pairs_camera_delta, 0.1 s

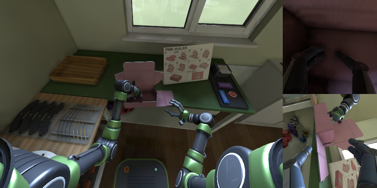R 197 90 744, -81 -50 29, 14 -65 -75, 95, tips 0 -57 146, 12 56 147, -12 55 147. L -52 25 823, -7 31 95, 100 0 8, 29, tips 0 23 145, 12 -23 147, -12 -22 146. Base. Head 0 52. Camera 687, 0 -61 -79

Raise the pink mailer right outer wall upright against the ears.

R: position x=+0 y=+0 z=+0 rotation rx=-0.1 ry=+0.0 rz=+0.0 grip=+1 thumb thumb_x=+0 thumb_y=+0 thumb_z=+0 index index_x=+0 index_y=+1 index_z=+0 middle middle_x=+0 middle_y=+0 middle_z=+0 | L: position x=+0 y=+5 z=+5 rotation rx=-0.1 ry=+0.3 rz=-0.2 grip=+1 thumb thumb_x=+0 thumb_y=+0 thumb_z=+1 index index_x=+0 index_y=+0 index_z=+0 middle middle_x=+0 middle_y=-1 middle_z=+3 | base forward=+0 left=+0 turn_left=+0.0
